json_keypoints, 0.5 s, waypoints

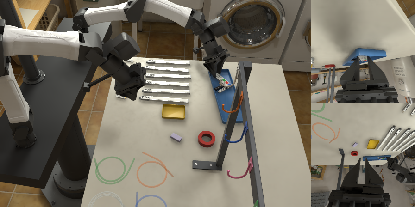R 410 -153 191, 53 17 -83, -16 98 10, 14. L 693 189 17, 51 -50 -70, 71 70 2, 23. Camera 605 -838 961, -11 65 -75, 99 17 0
{"right": {"points": [345.6, -174.2, 290.0, 412.5, -169.9, 189.0, 407.1, -136.8, 192.5]}, "left": {"points": [631.9, 248.5, 101.4, 708.2, 203.5, 17.7, 677.7, 173.5, 17.0]}}

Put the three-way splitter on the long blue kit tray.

{"right": {"points": [345.4, -174.4, 289.7, 412.4, -169.9, 188.9, 407.0, -136.8, 192.4]}, "left": {"points": [632.4, 248.9, 100.7, 715.2, 209.2, 18.1, 674.1, 168.6, 16.7]}}
